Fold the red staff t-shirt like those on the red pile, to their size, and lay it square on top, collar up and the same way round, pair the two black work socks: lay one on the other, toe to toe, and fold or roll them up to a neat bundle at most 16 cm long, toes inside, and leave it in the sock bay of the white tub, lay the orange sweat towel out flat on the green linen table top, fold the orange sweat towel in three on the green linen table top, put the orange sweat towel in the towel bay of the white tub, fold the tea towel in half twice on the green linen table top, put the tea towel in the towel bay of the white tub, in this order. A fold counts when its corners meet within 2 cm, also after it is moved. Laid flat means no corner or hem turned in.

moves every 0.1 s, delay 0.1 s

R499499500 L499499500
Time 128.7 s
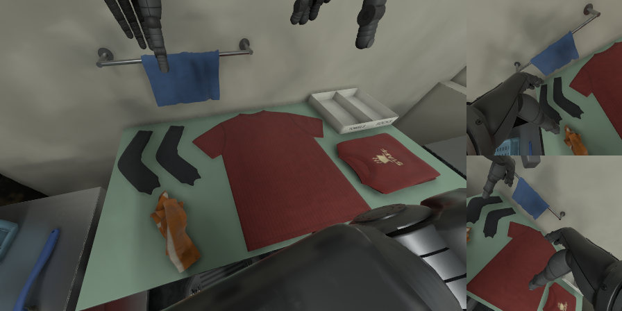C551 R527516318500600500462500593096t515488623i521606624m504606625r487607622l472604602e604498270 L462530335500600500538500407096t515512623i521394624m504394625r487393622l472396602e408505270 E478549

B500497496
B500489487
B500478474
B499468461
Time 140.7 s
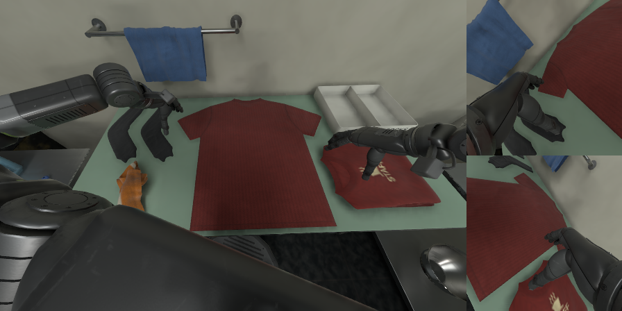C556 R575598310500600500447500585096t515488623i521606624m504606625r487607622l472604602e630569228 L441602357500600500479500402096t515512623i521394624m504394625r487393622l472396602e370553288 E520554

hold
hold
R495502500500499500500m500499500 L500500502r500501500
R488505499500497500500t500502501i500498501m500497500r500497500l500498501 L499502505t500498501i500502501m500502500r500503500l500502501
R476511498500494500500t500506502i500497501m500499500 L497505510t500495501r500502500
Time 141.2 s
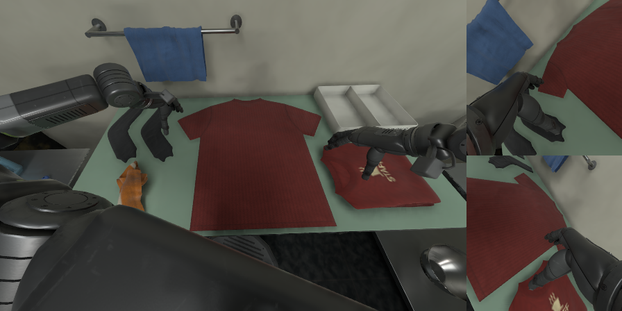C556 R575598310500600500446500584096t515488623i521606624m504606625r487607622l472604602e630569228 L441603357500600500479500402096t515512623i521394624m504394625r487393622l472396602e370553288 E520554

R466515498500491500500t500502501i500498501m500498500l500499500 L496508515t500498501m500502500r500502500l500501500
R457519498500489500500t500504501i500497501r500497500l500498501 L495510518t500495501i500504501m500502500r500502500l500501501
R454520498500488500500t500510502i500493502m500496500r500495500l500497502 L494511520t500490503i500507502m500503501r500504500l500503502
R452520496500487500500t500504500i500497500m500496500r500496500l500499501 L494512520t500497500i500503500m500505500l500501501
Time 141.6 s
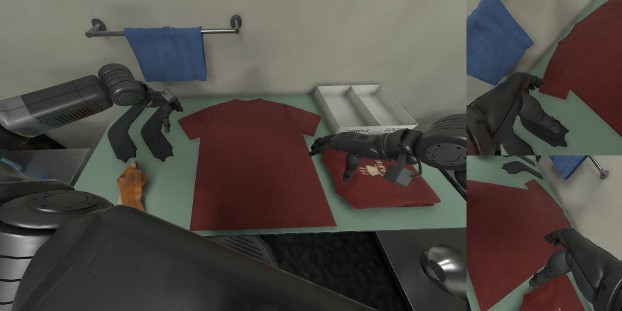C556 R563603310500600500438500578096t515492624i521602625m504604625r488603622l472602603e628574235 L439606362501600500479500402096t515508624i521397625m504396625r488397622l472398603e371557290 E520554

R452519495500487500500t500502499m500495500r500496500l500498501 L495512520t500495501i500502500m500502500r500505500l500504502
R453518495500488500500t500499499i500499499m500495500r500497500l500497501 L495512519t500504499i500499499r500502500l500501501
R453518495500488501500i500497499m500495500r500495500 L495512519t500500499i500503500m500505500r500504500l500503501
R454517495500487501500i500496500m500496500 L495512519501500501500t500501499i500504500m500505500r500503500l500503501e507519507
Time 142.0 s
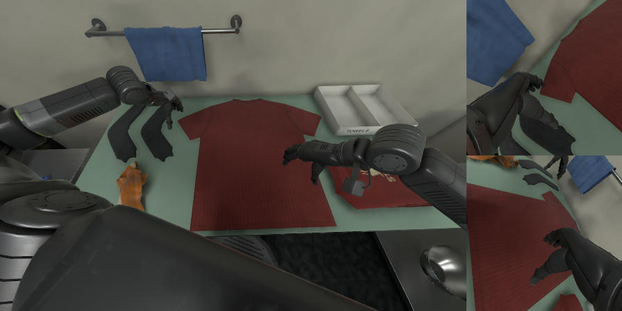C556 R544611308501600500425501567086t515497625i521598626m504598625r488597622l472599605e622581246 L437611370500600499479500402087t515503625i521402626m504400625r488402622l472401605e373562293 E520554

R455516494500487500500t500500499i500496500m500495500r500495500l500496502 L495511519i500504500m500505500r500505500l500504502
R455514494500488500500t500503500i500496500r500497500 L496512518t500498500i500503500m500504500
R455513494500488500500t500504500i500495500m500495500r500496500l501494503 L496512518t500495500i500503500m500505500r500504500l500501500
R455512492500489500500t500504500i500496500 L496512517i500503500
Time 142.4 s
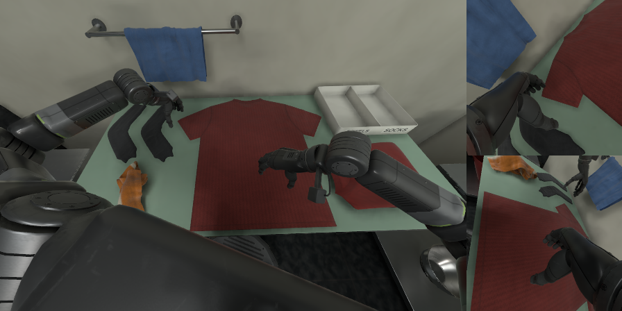C556 R526618306501600500415501553079t515498625i521592625m504592625r488592622l472595607e613588258 L435616378500600500479500402082t515503624i521407626m504406625r488406622l472407608e376569296 E520554

R456511489501490500500t500504500i500495500m500495500r500495500l500495502 L496512517i500503500m500505500r500504500l500503501
R455509486501491501500t500504500l500497501 L496512517t500496500i500503500
R455507482500492501500t500504500i500495500m500495500r500495500l500496500 L497513517t500496500i500503500m500504500r500505500l500504501
R456506478500492501500t500504500l500497500e468510522 L497512517t500496500i500503500m500503500r500503500
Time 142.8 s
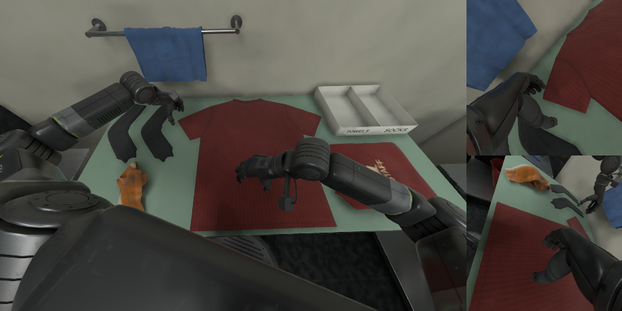C556 R509622303501600500409501541068t515503625i521587625m504587625r488587622l472589609e602594267 L433621384500600500479500402071t515498625i521410626m504412625r488411622l472409609e379575299 E520554

R456506475500491500500t500504500i500495500m500495500r500496500l500499499e467509520 L497513516t500496500i500503500m500504500r500504500l500503500
R457506473500491500500t500504500i500497500m500497500l499502499e465510518 L497513516t500496500i500504500l500502500
R458506473500492500500t500504500i500496500m500496500r500495500l499503498 L496512516t500496500m500504500r500504500l500504500
R459507472500492501500t500504500i500497500m500497500l499503498 L497513515t500496500i500504500
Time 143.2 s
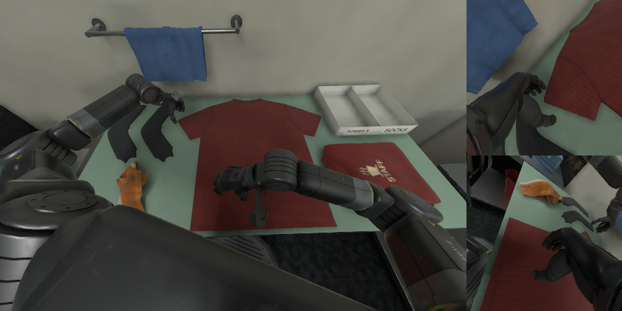C556 R492625294501600500405501530058t515508625i521581625m504581625r488582622l473583611e589598275 L432627391500600500479500402062t515492625i521414626m504416625r488415622l472414609e383579302 E520554

R460507473500492501500t500504500i500495500m500495500r500495500l499508498 L497513515t500496500i500504500m500505500r500505500l500504500
R462509474500491501500t500504500 L497514515t500496500i500504500
R465512477501492500500t500504500i500496500m500496500r500496500 L497513515t500496500i500504500m500504500r500504500l500503500
R468517480501494500500t500505500i500497500 L498512514t500496500i500504500
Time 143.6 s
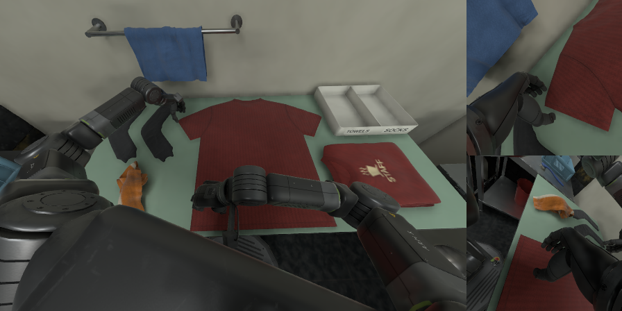C556 R476628284500600500402500519049t515513625i521577625m504576625r488577622l472588610e575602279 L430632397500600500479500402053t515488625i521419626m504421626r488420622l472419609e387583305 E520554

R473520485500496500500t500505500m500498500r500497500 L498511512t500495499m500502499r500502500l500502500
R481519489t500505500 L499508509t500486498i500508499m500505499
R489514493t500505499i500497499m500498499r500499500 L499505505t500499500i500502500m500501500
R496507496t501511498i500493499m500496499 L501502502i500499500
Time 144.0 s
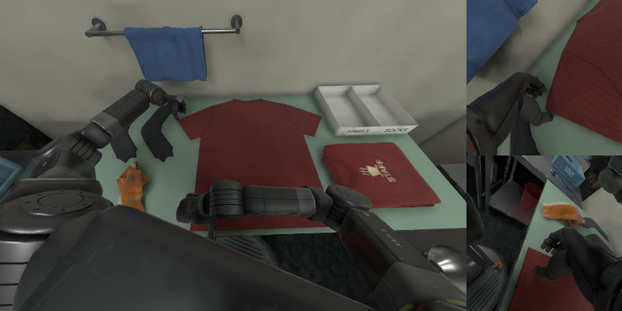C556 R465635278501600500401501513040t515519625i521574625m504574625r488574622l472590609e565606279 L429637402500600500479500402040t515480624i521425625m504424625r488423622l472421609e391586307 E520554

R499502498t500501500i500499500m499500500l500495500
Ri500503501m500501501l500485500
Rt499495501i500504501l500487500
hold
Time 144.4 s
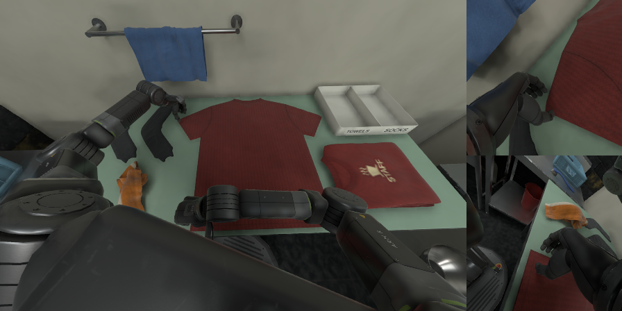C556 R464637277501600500401501513034t515523624i521571625m504573625r488573622l472583610e564607278 L429638403500600500479500402043t515482624i521424626m504424625r488423622l472421609e392587308 E520554

hold
L500498499
L500497498
L500497497
hold
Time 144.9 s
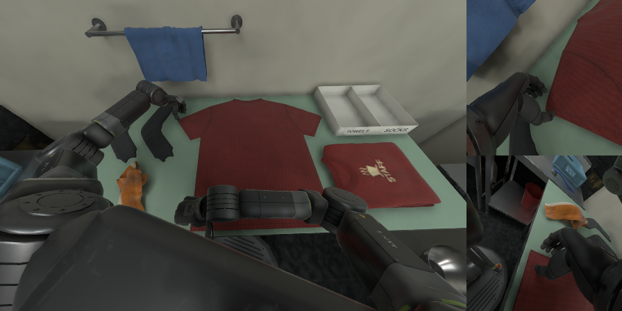C556 R464637277500600500401501513037t515521624i521573626m504573625r488573622l472576609e564607278 L429638403500600500479500402043t515483624i521424626m504424625r488423622l472421609e392587308 E520554

hold
hold
R502500499 L501501500
R502503499 L502503499
R502506499 L502506499
